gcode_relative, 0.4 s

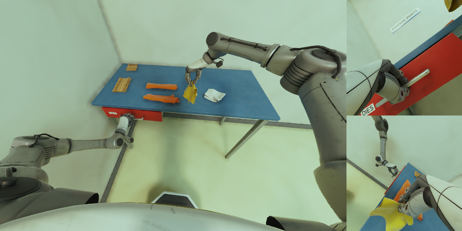R 736 -36 324, 0 2 -100, -1 100 2, 0, tips 17 41 135, 25 54 136, 6 54 136, -12 52 131. L 648 379 41, 78 -1 -63, -63 0 -78, 0, tips 18 -45 132, 25 -55 134, 6 -54 133, -11 -58 130. Base. Head 6 50. Camera 137 11 738, 63 7 -77, 11 -99 0

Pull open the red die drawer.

T1 G91 G1 X-0.6 Y-0.3 Z0.4
T2 G91 G1 X-4.5 Y0.1 Z0.6
T2 M100 (thumb) -0.9 0.6 -0.1
T2 M100 (middle) -0.2 -1.1 0.3
